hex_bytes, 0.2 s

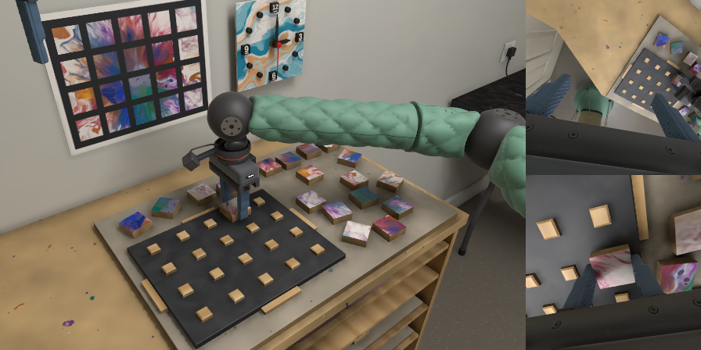R -55 564 714, 0 100 0, -60 0 80, 47. L -315 180 487, 0 100 0, 58 0 81, 110. Camera 611, 0 56 83, 100 -1 0

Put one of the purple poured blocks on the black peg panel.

80F7F98238048018006F58007FD8008008007FF000
